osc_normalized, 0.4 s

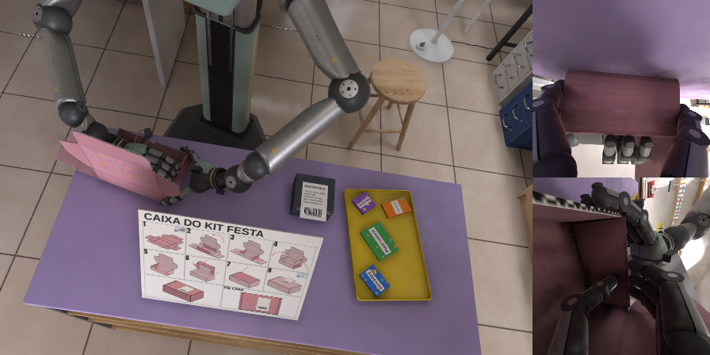R 527 141 891, -5 96 -27, -2 27 96, 15, tips 0 -15 144, 23 18 147, 0 18 147, -23 18 146. L 515 147 863, 9 -83 -55, 99 12 0, 126, tips 0 86 137, 23 -80 142, 0 -84 140, -23 -86 138. Base. Camera 906 506 1899, -44 -10 -89, -41 91 10

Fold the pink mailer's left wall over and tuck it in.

[-0.004, 0.002, -0.026, 0.000, 0.000, 0.000, 0.68, 0.000, -0.024, 0.014, 0.000, 0.000, 0.000, 0.000, 0.000, 0.000, 0.000, 0.000, 0.000, 0.000, 0.000, 0.000, 0.000, 0.000, 0.000, -1.00, 0.000, 0.000, 0.000, 0.000, 0.000, 0.000, 0.000, 0.000, 0.000, 0.000, 0.000, 0.000, 0.000, 0.000, 0.000]
